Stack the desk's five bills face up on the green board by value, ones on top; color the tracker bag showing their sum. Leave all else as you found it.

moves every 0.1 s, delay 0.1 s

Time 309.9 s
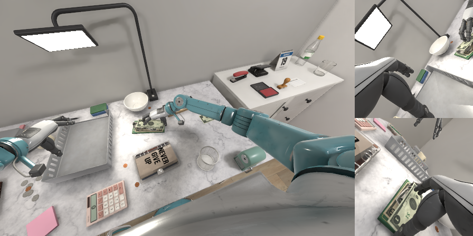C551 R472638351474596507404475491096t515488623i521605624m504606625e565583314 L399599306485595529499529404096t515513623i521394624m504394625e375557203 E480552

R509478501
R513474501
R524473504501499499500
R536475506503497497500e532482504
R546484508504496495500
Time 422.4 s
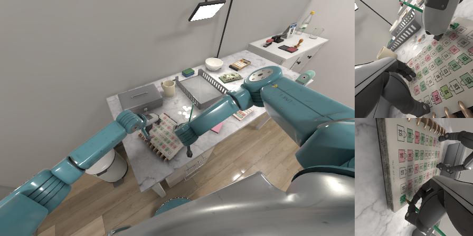C551 R516638339555569547418534546000t519537607i519553608m507545563e568557327 L469638342489599508451501413070t515496624i521411625m504411625e418588261 E480552

R502501500
R503501500
R501501502 Lt501499501
R498501503
R499500501e497498501
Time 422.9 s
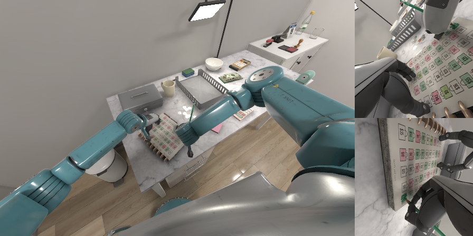C551 R517638340555569546418534546000t519537607i519553608m507545563e569557327 L469638342489599508451501413070t515496624i521411625m504411625e418588261 E480552

R502500499e499498501
R504501498e501499500
R504501498
R501499500
R498499503 Lt500499500
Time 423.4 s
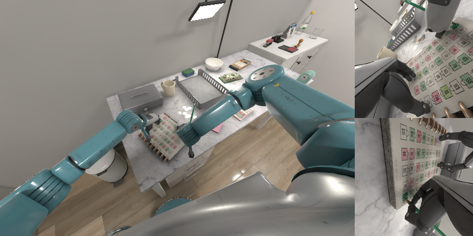C551 R518638339555569546418534546000t519537607i519553608m507545563e569556327 L469638342489599508451501413070t515496625i521411625m504411625e418588261 E480552

R497500505
R497501504
R499501501
R502501499
R504501497
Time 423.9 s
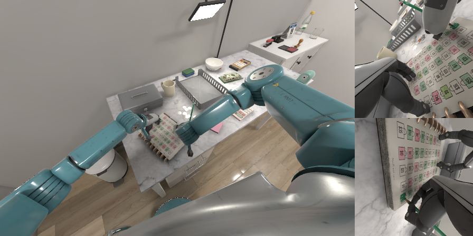C551 R517637340555569547418534546000t519537607i519553608m507545563e568556327 L470638342489599507451501413070t515496625i521411625m504411625e419588261 E480552

R504501497
R502500500
R499499503
R497500505
R496501505
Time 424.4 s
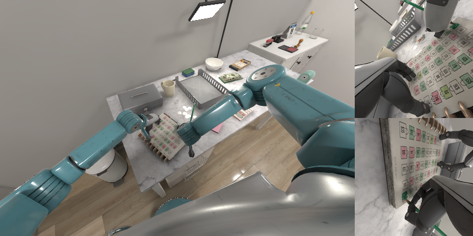C551 R518637340555569546418534546000t519537607i519553608m507545563e569556327 L470638342489599507451501413070t515496624i521411625m504411625e419588261 E480552

R499501502
R502501498
hold
hold
Lt501500500
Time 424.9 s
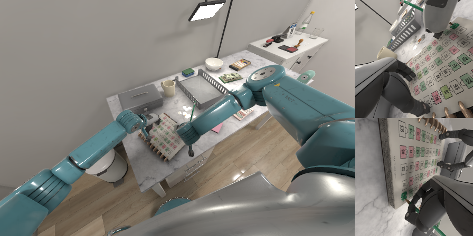C551 R518638340555569547418534546000t519537607i519553608m507545563e569556327 L470638342489599508451501413070t515496624i521411625m504411625e419588261 E480552

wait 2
R500501502
R501501503
R504501501
R505500498
R501499499
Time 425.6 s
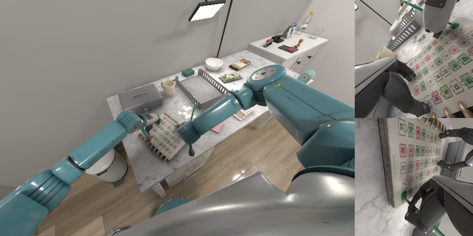C551 R518638341555569546418534546000t519537607i519553608m507545563e570556327 L470638342489599508451501413070t515496624i521411625m504411625e419588261 E480552

R496499504
R493500507 Lt501499500
R493502507
R498502502
R504501497
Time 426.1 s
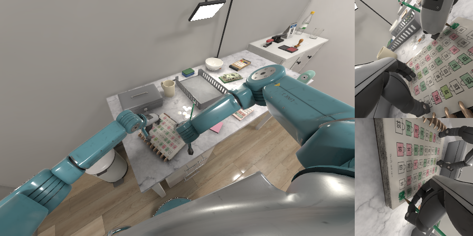C551 R517638342555569547418534546000t519537607i519553608m507545563e569556327 L470638342489599508451501413070t515496624i521411625m504411625e419588261 E480552

R508501494
R508501494
R502500499e500497501
R496499504
R493500507t500519490 Li501500500
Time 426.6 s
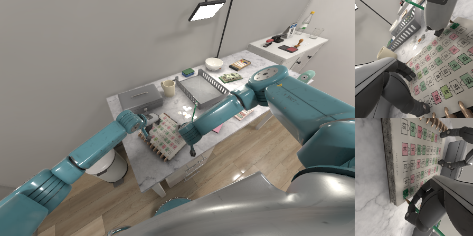C551 R519637340555569546418534546000t519537607i519553608m507545563e571555327 L469638342489599508451501413070t515496624i521411625m504411625e418588261 E480552

R493501507
R499501502
R505501497
R508501494
R507501494
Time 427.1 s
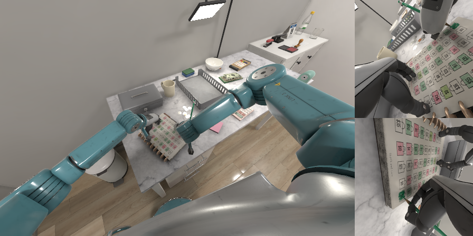C551 R518637342555569547418534546000t519537607i519553608m507545563e570555327 L470638342489599508451501413070t515496624i521411625m504411625e419588261 E480552

R502500499
R496499505
R493499508
R493501507 Li499500500
R498502502
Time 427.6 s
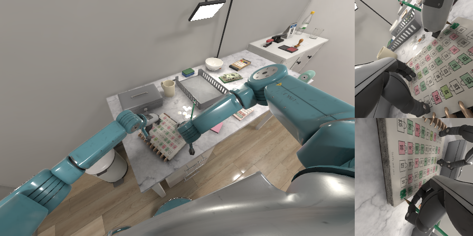C551 R518637342555569546418534546000t518537607i519553608m507545563e570555327 L470638342489599508451501413070t515496624i521411625m504411625e418588261 E480552

R504501497
R505501496
Lt501499501i501500500
hold
hold
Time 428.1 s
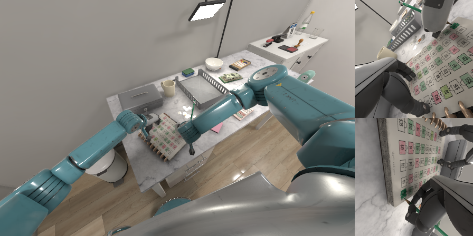C551 R519638342555569546418534546000t518537607i519553608m507545563e570555327 L469638342489599508451501413070t515496624i521411625m504411625e418588261 E480552

hold
hold
R497500503
R495500505
R498500503 Lt501500499
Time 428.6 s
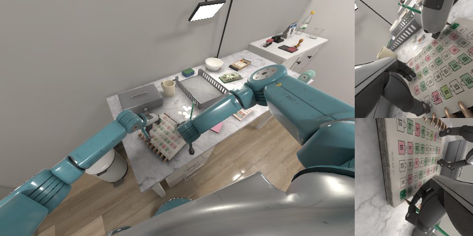C551 R518638342555569547418534546000t518537607i519553608m507545563e570555327 L470637342489599507451501413070t515496625i521411625m504411625e418588261 E480552

R504501498
R508501494e504498500
R507500494
R502499499
R496499505
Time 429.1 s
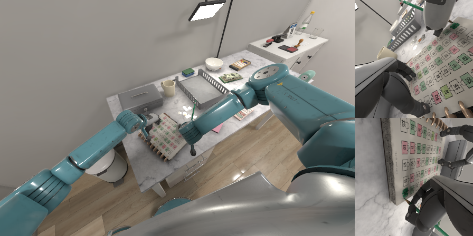C551 R520637341555569547418534546000t518537607i519553608m507545563e571555327 L470638342489599508451501413070t515496624i521411625m504411625e418588261 E480552

R493500507 Li499500500
R493502506 Lt501499501
R499502501
R504501497
hold
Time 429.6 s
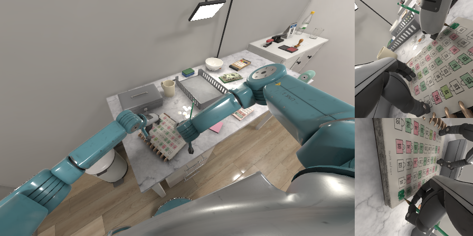C551 R518637343555569547418534546000t518537607i519553608m507545563e569555327 L470637342489599508451501413070t515496624i521411625m504411625e419588261 E480552

R502501499 Lt500499500i501500500
hold
hold
R499491500500501501500 L499494499t500506500i500494500m500494500
R495482499500504503500 L496484498t501513500i500489500m500488500
R486480498500511508500 L488472495502498499500t500517498i500486499m500484500
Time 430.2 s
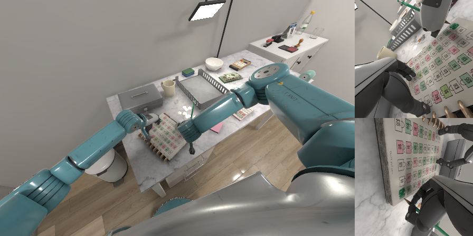C551 R518635342555570546419533547000t518537607i519553608m507545563e571554327 L469636342489599507451501413076t515499625i521407625m504408625e418587260 E480552

R478485497499519513500e487502501 L477469489503495499500t500511498i500490499
R473492496499523516500e482508500 L466471484504493499500
R472497496499524517500 L460476481504492499500
R472499496499524517500 L458478480504492499500
R473500496499525517500 L459478480505491499500
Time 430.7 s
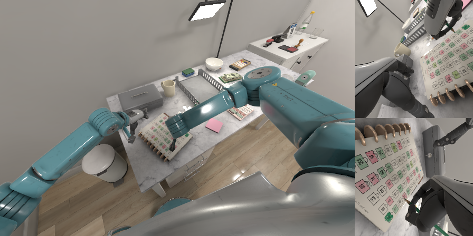C551 R506630339548584525435516574000t518537607i519553608m507545563e565556327 L454621335489599513460508409096t515513623i521395624m504394625e405585252 E480552

R473500496499525517500 L458478480505491499500e469489470
R473500495500524517500 L458478480504491499500
R473500495500524517500e482514494 L458478480504492499500
R473500495499524517500e482513493 L458478480504492499500
R473500495499524518500e483515492 L458478480505491500500
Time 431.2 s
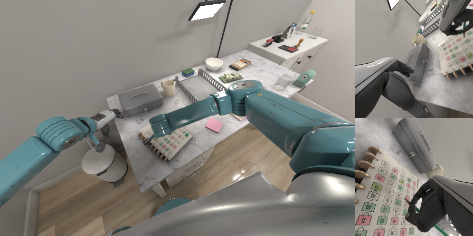C551 R491631336527596505472502596000t518537607i519553608m507545563e556565324 L432609324489597520475517405096t515513623i521395624m504394625e389580236 E480552

R474501494500524517500e484516491 L459478480505491500500
R475501494500523517500e483516490 L459478480504492499500
R477503495499522515500e484515490 L458478480504492499500
R483511496499517510500 L460479481504492499500
R489518497500510505500 L463481483504492499500
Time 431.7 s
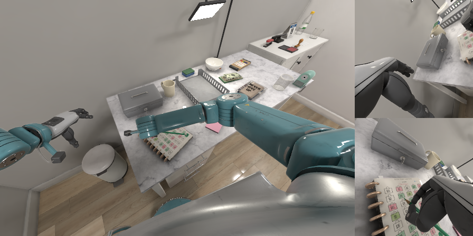C551 R477632333498600498513502599000t518537607i519553608m507545563e547573319 L410597313486595526491525404096t515513623i521395624m504394625e378568216 E480552

R495520498500504501500 L472485487503494500500
R498518499500501498500 L481490491502496500500
R500515500499500497500t502519490i506479478 L490495496
R500511501499500497500t501514493i504483485
R500506500t500505498i501493495 L499500500
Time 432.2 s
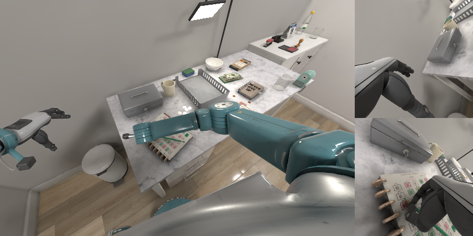C551 R475641332499600497520503598000t518537607i519553608m507545563e542578315 L399591308485594529498529404096t515513623i521395624m504394625e375557205 E480552

R500502500t500499500i500501500
Rt500499500
Rt500498500i500502500
Rt500497500i500503500
Rt500494501i499508500m500499502
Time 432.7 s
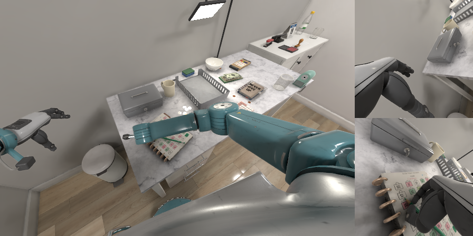C551 R474642332500600497520503598000t518535607i519554608m507545563e541579315 L398591308485594529498529404096t515513623i521395624m504394625e375557204 E480552

Rt500492500i499512500m500499505
Rt500495500i499512500m500498507
Rt500499499i499509500m500499507
Ri499505500m500500506
Ri499502500
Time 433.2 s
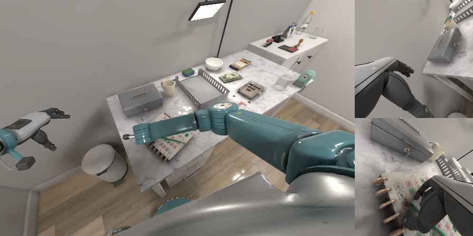C551 R474642332500600497520503598012t518528607i518568607m507543571e541579315 L398591308485594529498529404096t515513623i521395624m504394625e375557205 E480552

R500499500i499500500
Ri500499500
R500498500i500497500
R500496500i500496500m500500501
R500493500
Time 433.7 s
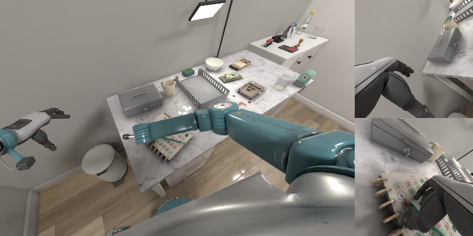C551 R475641332500600497520503598012t518529606i517567607m507544574e542578315 L398591308485594529498529404096t515513623i521395624m504394625e375557205 E480552

R500487500
R502480501501499500500t499496500i500504500e504489507
R510471505502495500500t499490501i499509500e514484513
R521466509503491499500t498486503i498514503e527481517
R531467514505487499500t497484510i498516511e540479517
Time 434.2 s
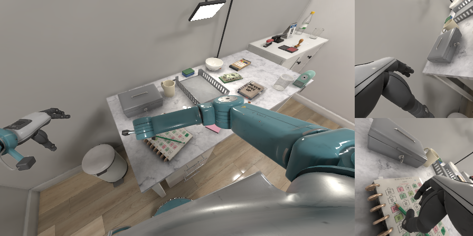C551 R479629334500600500513500599024t517520608i516574608m507543574e548572320 L398591308485594529498529404096t515513623i521395624m504394625e375557205 E480552

R538471516507484499500t498485515i499516517e549478514
R541474517507483498500t500482514i500517513e554476510
R541475517506483498500t501481507i500513506e556475506
R540474518507483499500t502485502i500510501e558474500
R541474517507482499500t500491499i500509498
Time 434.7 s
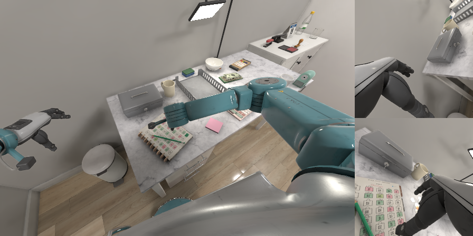C551 R498616343500599511485489598061t516495624i515598625m507544574e570562325 L398591308485594529498529404096t515513623i521395624m504394625e375557204 E480552

R541473517507482498500t499495499
R541474517507483498500
R541474518507483499500i500501500
R541474518507483499500
R540475516506483499500
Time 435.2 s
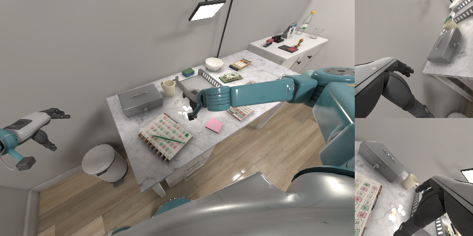C551 R519601352497597524454477586072t515488623i515606623m507544574e602549316 L398591308485594529498529404096t515513623i521395624m504394625e375557204 E480552

R537477515506485499500
R528482512505488499500
R519488509503492499500
R509494505502496500500
R503498502
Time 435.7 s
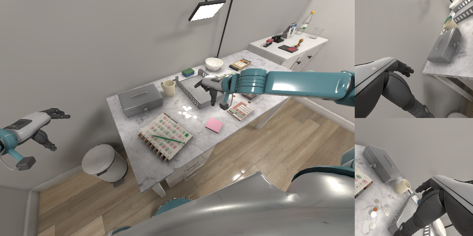C551 R534592359492595532437471572072t515488623i515605624m507544574e620542300 L398591308485594529498529404096t515513623i521395624m504394625e375557204 E480552

hold
hold
hold
hold
hold
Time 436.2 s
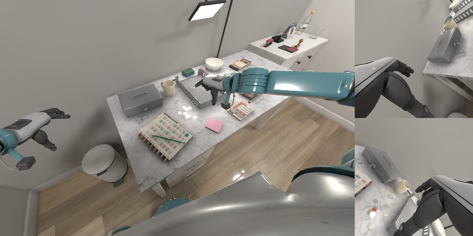C551 R534591359492594532437470571072t515488623i515605624m507544574e621541299 L398591308485594529498529404096t515513623i521395624m504394625e375557205 E480552

hold
hold
hold
hold
hold
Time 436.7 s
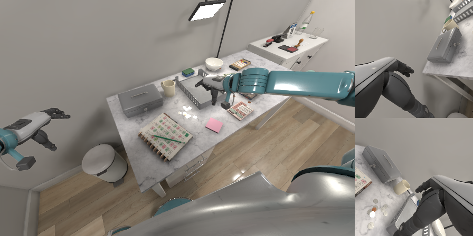C551 R534591359492594532437470571072t515488623i515605624m507544574e621541299 L398591308485594529498529404096t515513623i521395624m504394625e375557205 E480552

done
